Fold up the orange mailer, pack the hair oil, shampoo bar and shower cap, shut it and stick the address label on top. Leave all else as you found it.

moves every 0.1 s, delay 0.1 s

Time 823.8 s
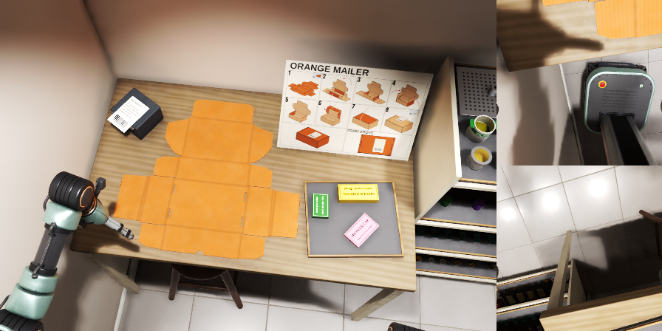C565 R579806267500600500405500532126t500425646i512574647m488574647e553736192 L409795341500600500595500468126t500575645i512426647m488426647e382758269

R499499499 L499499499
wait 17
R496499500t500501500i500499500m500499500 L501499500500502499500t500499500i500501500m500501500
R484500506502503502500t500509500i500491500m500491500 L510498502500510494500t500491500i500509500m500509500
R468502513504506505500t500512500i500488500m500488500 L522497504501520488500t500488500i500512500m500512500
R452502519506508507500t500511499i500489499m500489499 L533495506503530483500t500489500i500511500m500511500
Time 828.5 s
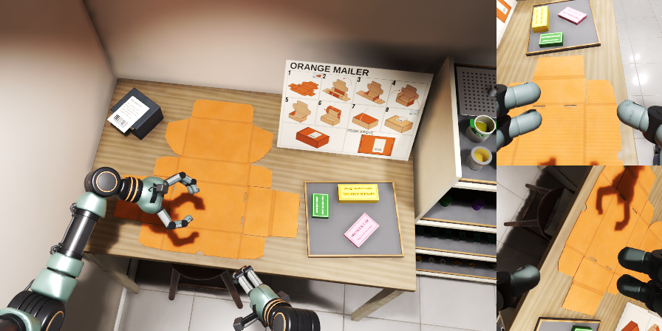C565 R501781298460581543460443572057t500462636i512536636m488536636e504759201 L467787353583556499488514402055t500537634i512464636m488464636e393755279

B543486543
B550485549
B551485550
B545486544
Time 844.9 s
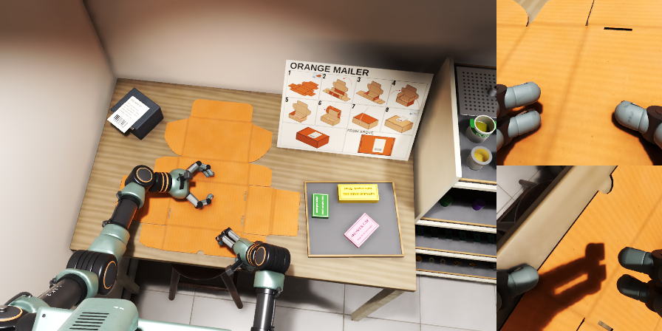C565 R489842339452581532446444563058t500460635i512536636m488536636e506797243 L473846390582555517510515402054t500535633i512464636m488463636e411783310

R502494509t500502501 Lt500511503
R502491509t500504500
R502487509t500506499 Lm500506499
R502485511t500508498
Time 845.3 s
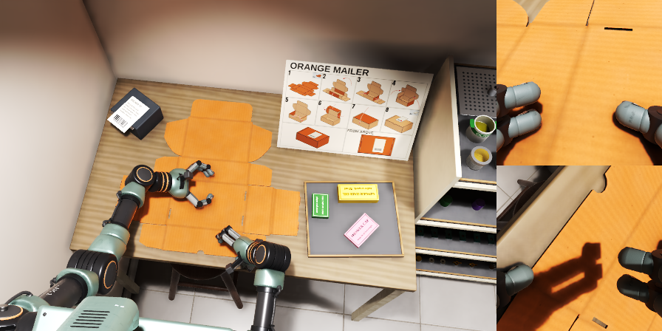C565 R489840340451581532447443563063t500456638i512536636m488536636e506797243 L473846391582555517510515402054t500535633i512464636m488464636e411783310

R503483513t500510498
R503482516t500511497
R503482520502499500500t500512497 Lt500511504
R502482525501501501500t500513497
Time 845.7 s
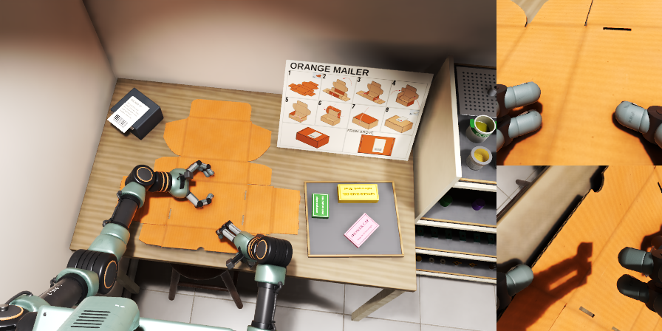C565 R489834342451581532446443563062t500457637i512536636m488536636e506797246 L473846391582555517510515402053t500535633i512464636m488464635e411783310

R502485531498505503500t500513497
R502490536495508506500t500513497 Lm500505500
R502497540494511508500 Lt500514503
R501503538492512509500t500503501 Lt500515503
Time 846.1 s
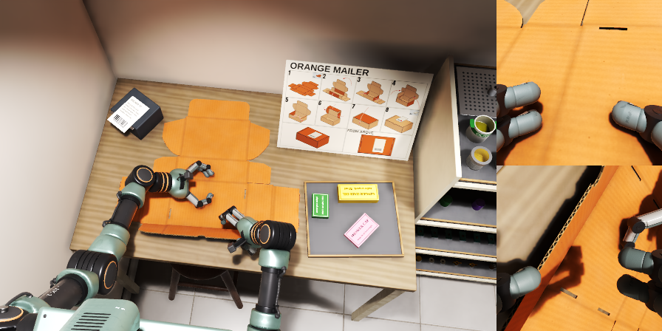C565 R491827351450581531454445570053t500466633i512536636m488536636e509797257 L473846391582555517510516402051t500533633i512464636m488465635e411783310

R503503533491513509500t500495502 Lt500514503m500504501
R504506530490513508500t500493502 Lm500502502
R504510526491511507500t500494502
R503512523492510507500 Lm500501502
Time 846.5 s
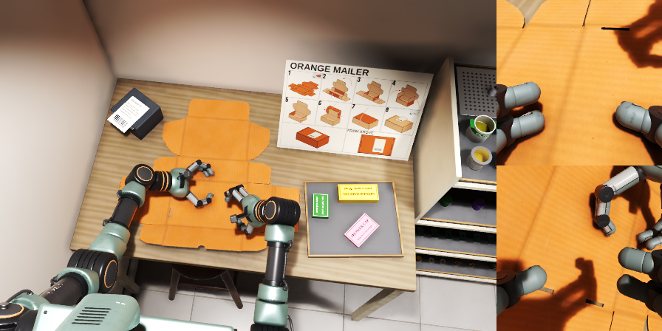C565 R492829365446579530475451584053t500466635i512536636m488536636e514796271 L473846391582555517510516402053t500535632i512464636m488467635e411783310

R501513517493509506500 Lm500500502
R501512513494507504500
R501508508496505502500 Lt500512503m500499502
R500502503499502501500 Lm500498503
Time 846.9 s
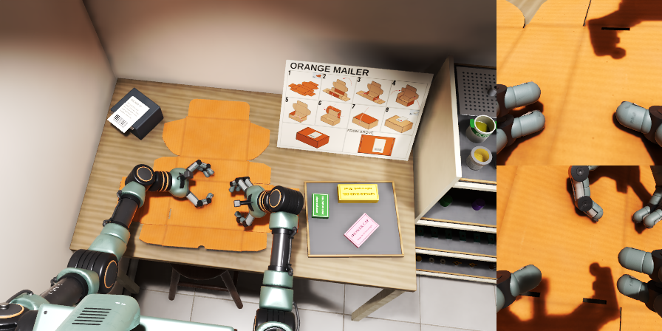C565 R493834373443577528490459591056t500463636i512536636m488536636e517793278 L473846391582555517510516402053t500535632i512464636m488467635e411783310

R499490496504496497500
R498479488508491494500 Lm500497503
R496475482509489493500 Lt500511503
R496477479509488493500 Lm500496503
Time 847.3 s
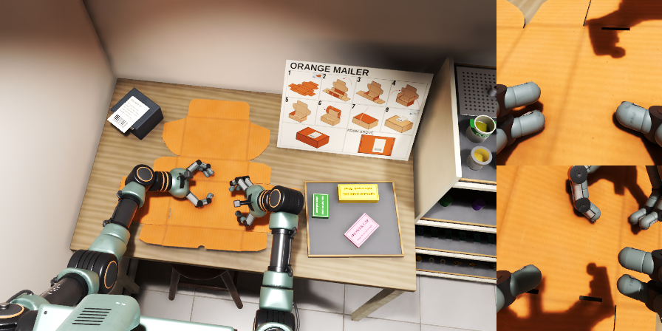C565 R493830371444577529485456588056t500463636i512536636m488536636e516794276 L473846391582555517510516402053t500535632i512464636m488467635e411784310

R497478485506492495500 Lm500495503
R499477491504495496500 Lt500511502
R511487483504492493500 Lm500495503
R527501466506488487500 Lm500495503
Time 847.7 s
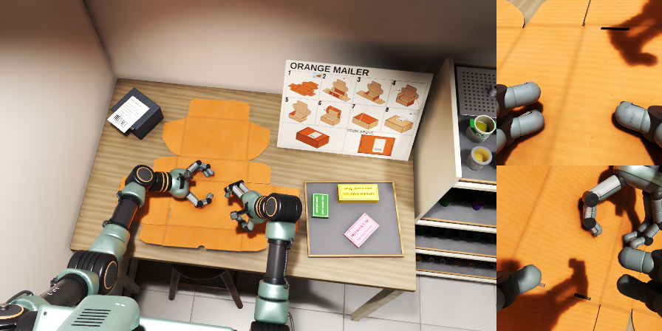C565 R492820364447579531471448580056t500463636i512536636m488536636e514796271 L473846391582555517510516402053t500535632i512464636m488466635e411784310

R530506459506486485500 Lm500494503
R525504463506486487500 Lm500494504
R514502479503491492500 Lm500494504
R504501494 Lm500494504
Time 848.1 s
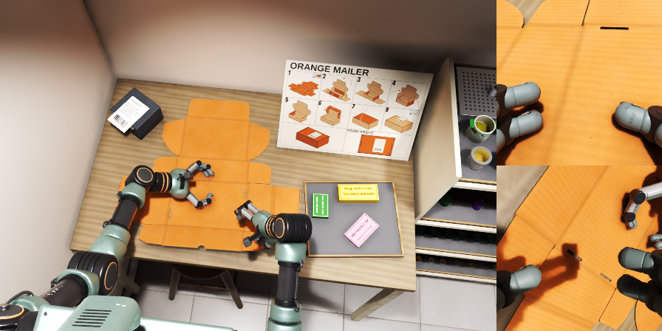C565 R504820348457585530446449567056t500463636i512536636m488536636e522797257 L473846391581555518510517402053t500535631i512464636m488465635e411784309

Lm500494504
hold
Lm500493503
hold
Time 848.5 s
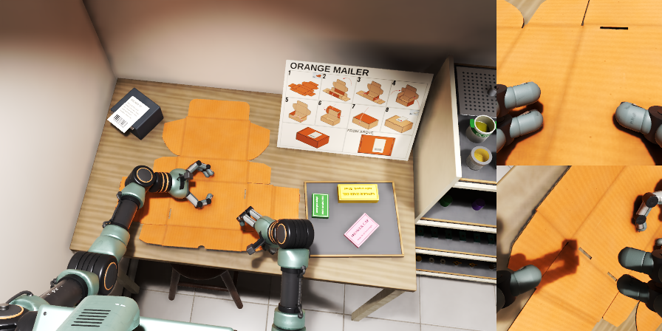C565 R505820346458586529443450566056t500463636i512536636m488536636e523797255 L473846391581555518510517402053t500535631i512464636m488465636e411784309

R499501502 Lm500492503
hold
R499501501
hold
Lm500492504
Lm500491504
R496504501498503502500
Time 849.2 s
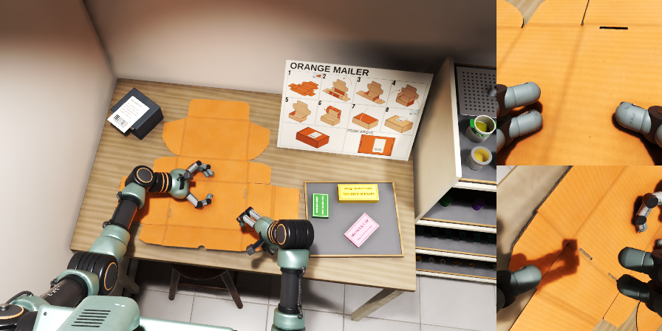C565 R505821346458586529443450566056t500463636i512536636m488536636e523797255 L473846391581555518510517402053t500535631i512464636m488465635e411784309

R488512496494509508500
R479522491489516514500
R474529488485521519500
R473537490484523520500 Lm500490504
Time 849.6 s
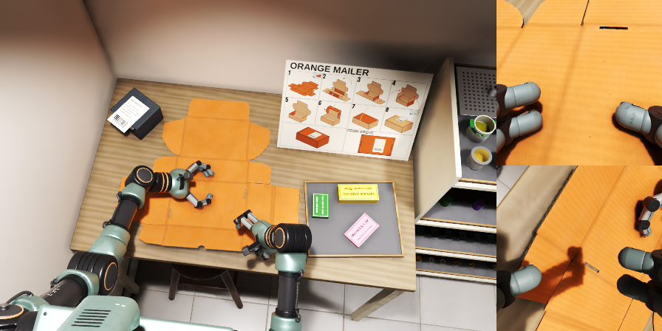C565 R500825343453584528457451576056t500463636i512536636m488536636e521797252 L473846391581555518510517402053t500535631i512464636m488465636e411784309

R479546499486519515500
R487545511490513510500
R496528524
R501508528
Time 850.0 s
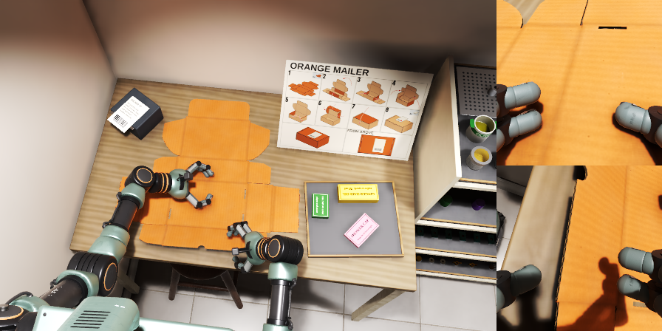C565 R491842342442577526491462592056t500463636i512536636m488536636e516798248 L473846390581555518510517402053t500535631i512464636m488464636e411784309

R502489521t500499500
R501477515 Lm500490503
R501473518
R501476524
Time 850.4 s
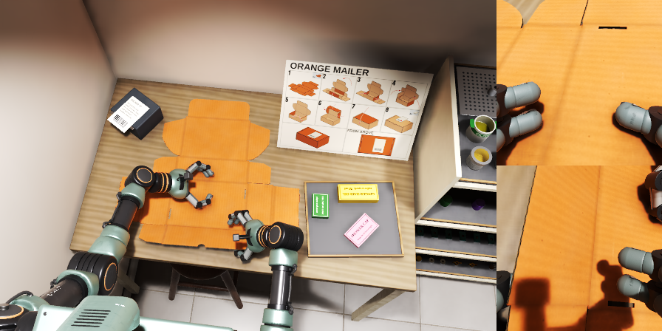C565 R491840350441577526492463592057t500462636i512536636m488536636e517798257 L473846390581555518510517402053t500535631i512464636m488464636e411784309

R501481530
R502487534t500504499
R502494537t500506498
R502501536t500508498
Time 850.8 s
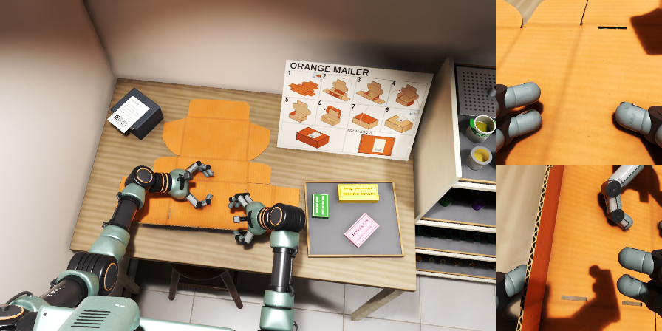C565 R492831361441577526492462592061t500457637i512536636m488536636e517796268 L473846390581555518510517402053t500535631i512464636m488464636e411784309

R502508534t500508498 Lt500512504
R502511528t500508498
R501508516t500508498
R500500504502498498500t500507499
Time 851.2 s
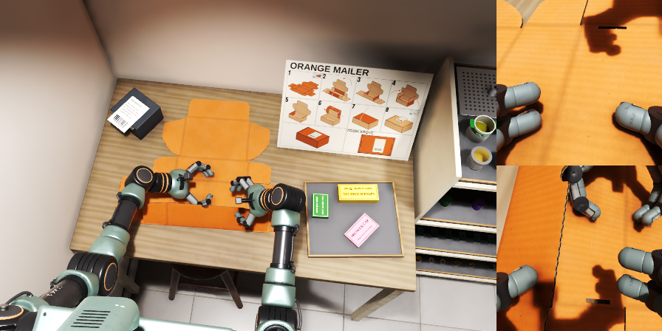C565 R493833373441577526492463592058t500461635i512536636m488536636e518793280 L473846390581555517509517402053t500535631i512464636m488464636e411784309

R499487496508492494500
R498480488512487492500
R497479481512486492500
R497479481509489493500t500501500
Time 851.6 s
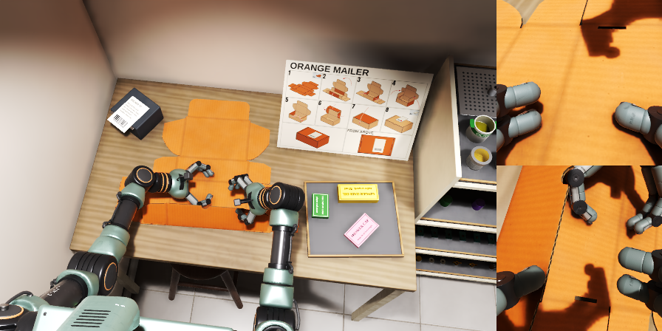C565 R493828371443578527481455587053t500466634i512536636m488536636e517794278 L473846390582555517509517402053t500535631i512464636m488464636e410784309

R498478489505493496500t500499501
R506483489504494495500t500496501
R522495475506490490500t500496501 Lt500513504
R532505462507486486500 Lm500490503
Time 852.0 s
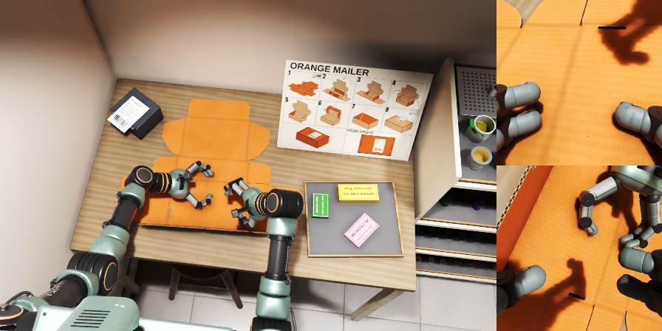C565 R493819364447579529466448579053t500466635i512536636m488536636e515795273 L473846390582555517509517402053t500535631i512464636m488464636e411784309

R530506461506485486500t500498500
R521503471504488489500
R509502487502494494500
hold
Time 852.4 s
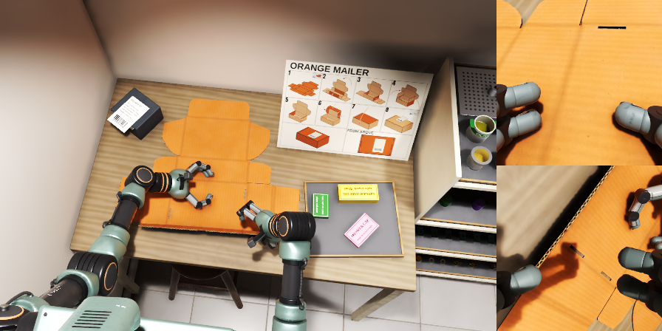C565 R505820349457586528442450565056t500463635i512536636m488536636e525797259 L473846390581555517509517402053t500534631i512464636m488464636e410784309

hold
hold
R499515498501500500500t500501499
R498530495503500500500t500504499i500498500m500498500
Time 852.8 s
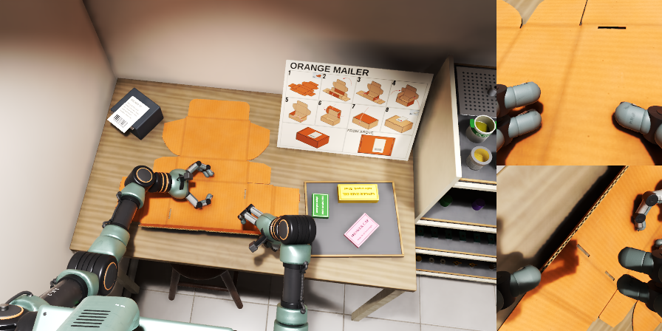C565 R506820348458586528440450563056t500463635i512536636m488536636e525797258 L473846390582555517509517402053t500534631i512464636m488464636e410784309

R498536504504499502500t500501498i500499498m500499498
R499532518503497504500t500502500i500498500m500498500
R497517531500491504500t500503499i500497499m500497499 Lt500514504
R492500538498484503500t500499500i500500499m500500499
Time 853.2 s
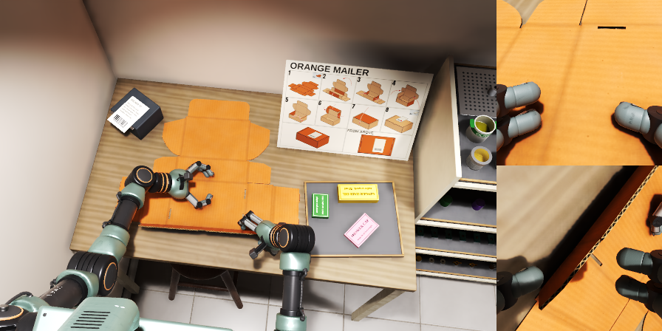C565 R505833349455584531441446560053t500465634i512535636m488535636e525797254 L473846390581555517509517402053t500534631i512464636m488464636e410784309

R483492536502475503500i500501499m500501499
R474493527507470504500
R467496515510470508500
R463498505511472512500 Lt500514505
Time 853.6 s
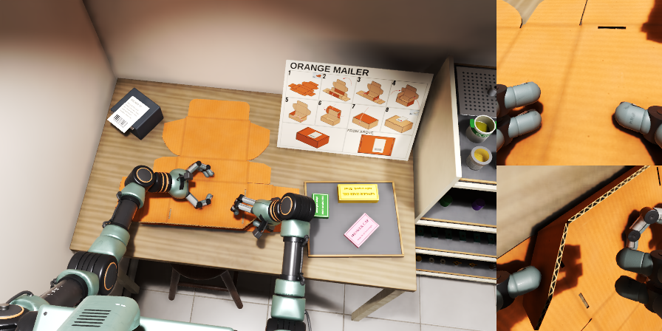C565 R499832362443580516427441535054t500463634i512534635m488534635e523794274 L473846390581555517509517402053t500534631i512464636m488464636e410784309

R464500492509481515500
R466500483505490517500
R475503478502496514500 Lt500515504
R483505478501499510500
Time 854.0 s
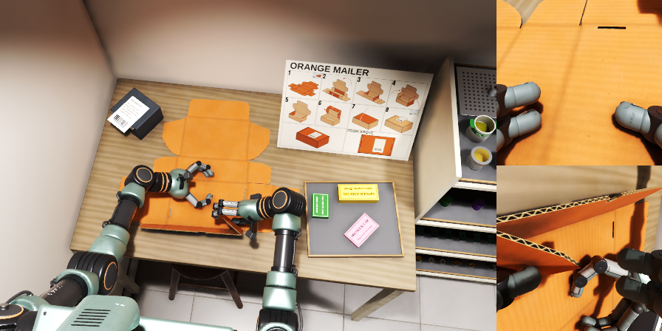C565 R483830358424565506436424505054t500463634i512535635m488535635e518794277 L473846390582555517509517402053t500535632i512464636m488464636e410784309

R491505487500500505500
R498503497t500501500
R504499509499500498500
R510495517499500495500
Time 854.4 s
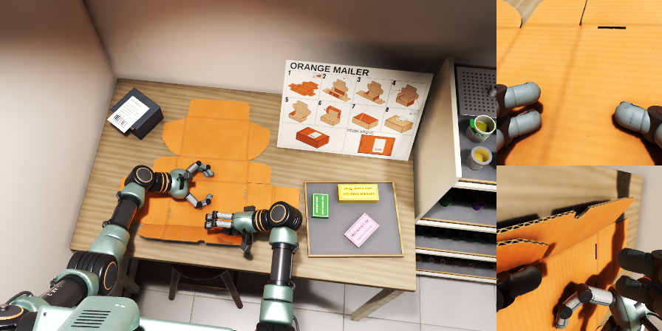C565 R478831352418557506443418504054t500464634i512535635m488535635e517796270 L473846390582555517509517402053t500535632i512464636m488464636e410784309

R520491520498501490500
R529487517497502486500 L494521493
R531481511496504486500 L494515493499501502500
R531477509497506487500 L495508494500501501500
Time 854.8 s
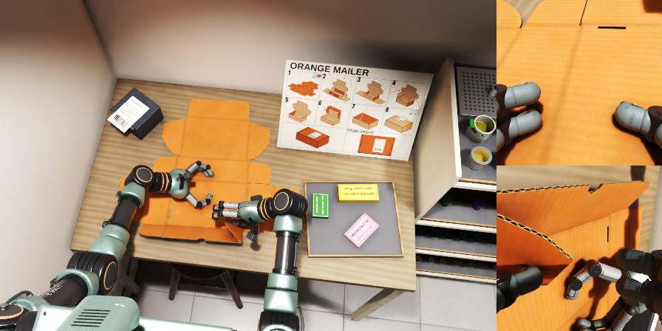C565 R487828358427568506432427506053t500465634i512535635m488535635e520794277 L473846390582555517509516402053t500535632i512464636m488464636e410784309

R528484527502505486500t500499500 L495501494m500493501
R526493548509502485500 L496496491m500503499
R526499558512499484500 L496496480500505500500m500508498
R529504560512499482500 L496498470500509500500t500505501m500508498
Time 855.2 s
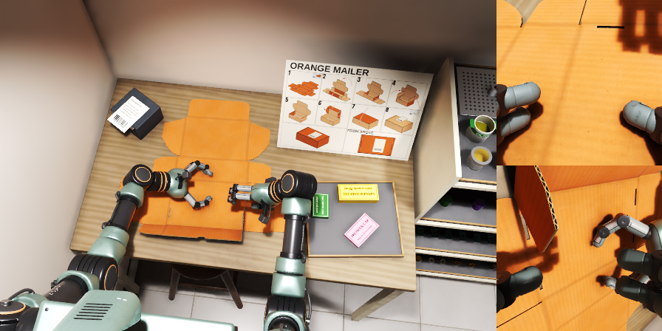C565 R500822371443581512419441509054t500464634i512535635m488535635e524790286 L472845390581556516508516402067t500544635i512464636m488455638e410786306

R529517555511499482500 L496499466499511500500t500499500
R527530550510498483500 L497500466499511499500t500496500m500503499
R516539533506498489500 L498504479t500492500
R506539519 L498510491t500491499
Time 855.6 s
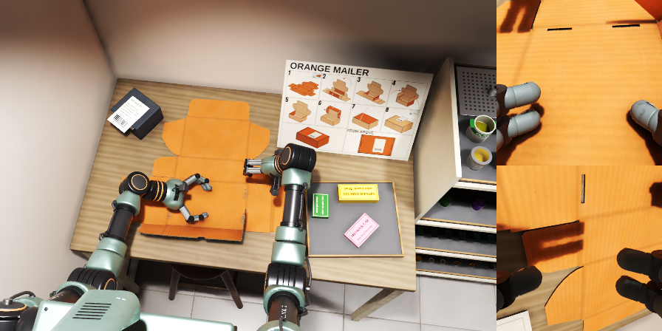C565 R512829395463590524407462499054t500464634i512535635m488535635e524780302 L471845376583556504494515401066t500546636i512464636m488463636e409790299

R500526507 L499512498500501500500t500493499
R499510502501501499500 L498515500t500494500
L498516501t500494501
L497517501t500494501
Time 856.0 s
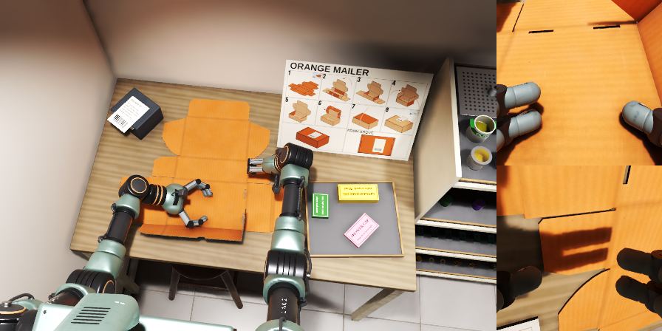C565 R514839400467591526406466498054t500464634i512535635m488535635e523775307 L471846374584554500492513401059t500540633i512464636m488464636e409789299

Lt500493502
Lt500493502
Lt500492502
L497517502502499502500t500492502
Lt500491502
hold
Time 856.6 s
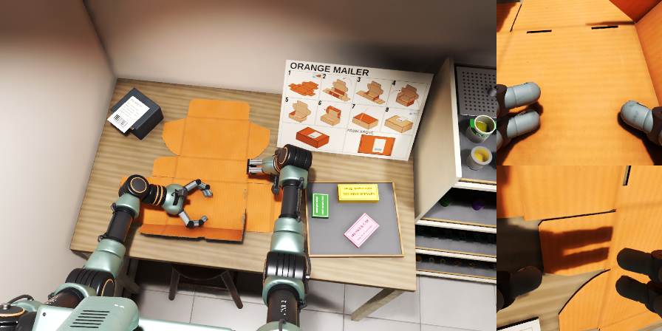C565 R514839400467591527406467498054t500464634i512535635m488535635e523776307 L471846373584554500491513401058t500539634i512464636m488463636e409789300

Lt500491502m500502501
R501503503 Lm500503501
hold
Lt500491501m500504500
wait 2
R499510504
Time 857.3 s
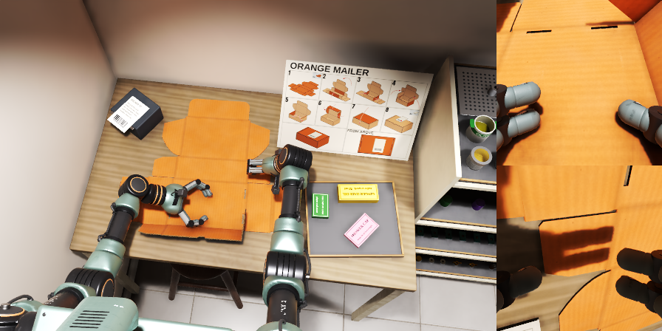C565 R514839400467591527406467498054t500464634i512535635m488535635e523776307 L471846373584554499491513401057t500538635i512464636m488463636e408789300

R498517504500499500500
R497518503
R498514503 Lm500504499
R499509503
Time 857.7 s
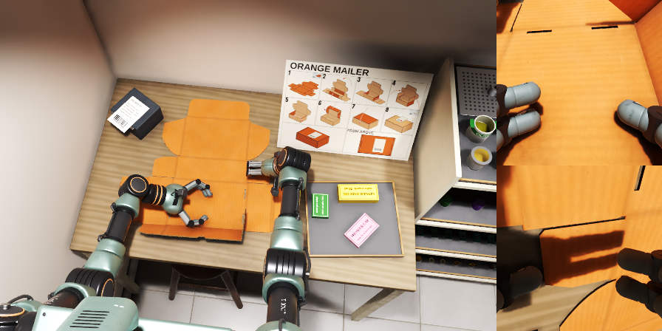C565 R513844400467591527406467497054t500464634i512535635m488535635e523774309 L471846373584554499491513401056t500537635i512464636m488463636e409789300

R498504503 Lm500504499
R496504503 Lm500505499
R494504503
R493504502
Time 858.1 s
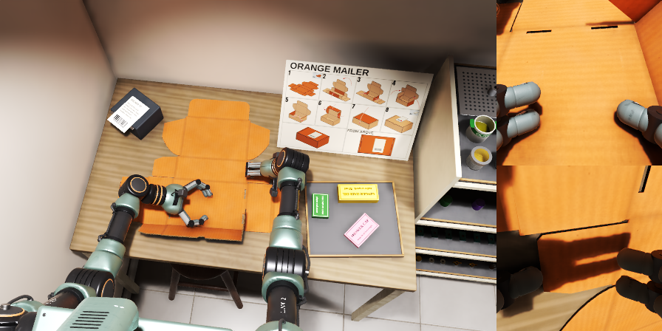C565 R513846401467591527406467497053t500465633i512535635m488535635e522773310 L471846373584554499491513401056t500537635i512464636m488463636e409789301

R493503502
R494500502t500500501 Lm500506500
R494497502
R495494502t500503501
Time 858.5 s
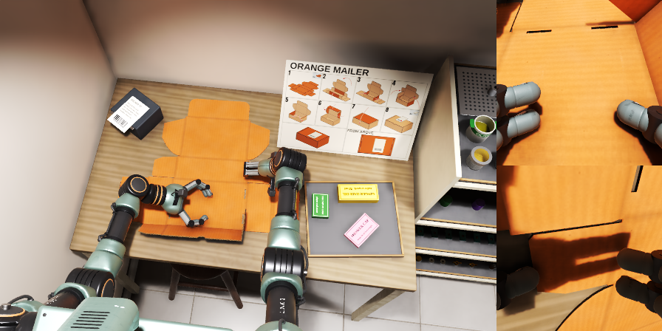C565 R511845401468591527405467497057t500461634i512535635m488535635e521774309 L471846373584554499491513401056t500537635i512464636m488463636e409789301

R494490502t500505500 Lt500492500
R492485503t500506499
R488481503t500508498
R483479503500499503500
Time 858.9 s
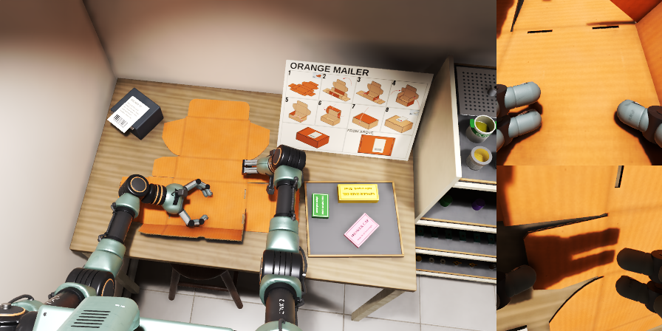C565 R510840401468591527406467497059t500459636i512535635m488535635e521775308 L471846374584554500491513401056t500537635i512464636m488464636e408789300

R477481503500499506500t500509497
R470484503499498508500t500510497
R466489503499497510500t500509498 Lt500493501
R463499503500497511500
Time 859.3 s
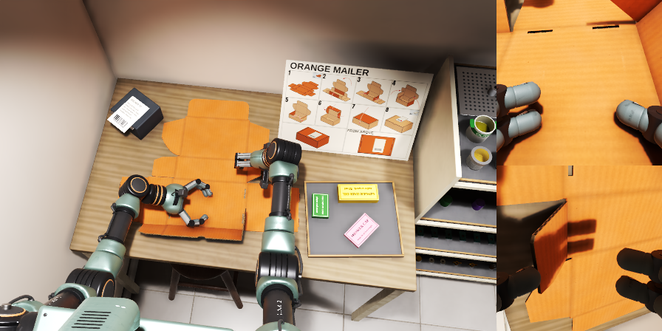C565 R503830402463589527407462496053t500465632i512535635m488535635e518776308 L471846374584554500492513401055t500536635i512464636m488464636e408789300

R464504504500497511500t500502501
R467510505500497511500t500499501 Lt500494501
R471516507501498510500t500498501
R479520506501498509500t500497501
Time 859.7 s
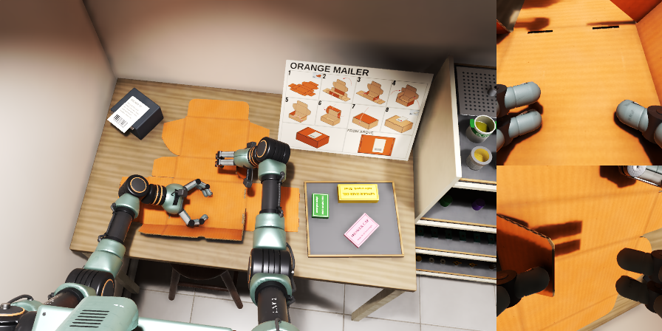C565 R487831402448582525415449492049t500469632i512535635m488535635e514774310 L471846374584554500492513401055t500536635i512464636m488464636e409789300

R487521504500498507500t500497501
R494518503500499505500t500497501
R497515503500499503500t500497501
R499509502t500497501
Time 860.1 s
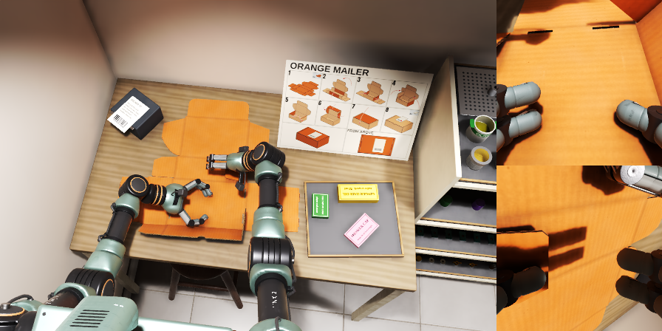C565 R480838403439576524421440489051t500466633i512535635m488535635e514768315 L471846374584554500492513401055t500536635i512464636m488464636e409789300

R501503502
R505494502500501498500t500498500 Lt500495501
R511486502499502495500t500498500
R519484501499503491500
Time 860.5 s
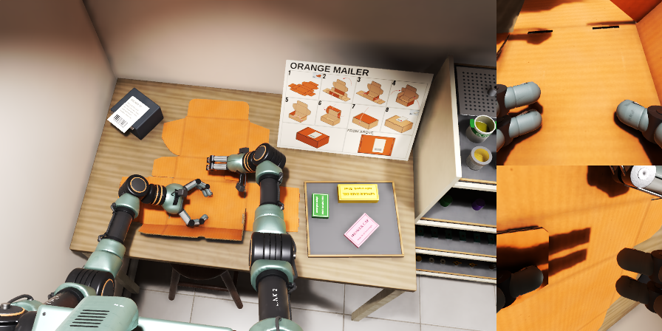C565 R481839403439576525421440489053t500464634i512535635m488535635e515768315 L471846374584554500492513401055t500537635i512464636m488464636e409789300

R525487501499503489500
R528495500499503488500
R528503502498503488500t500501500 Lm500504500
R523509506497503491500
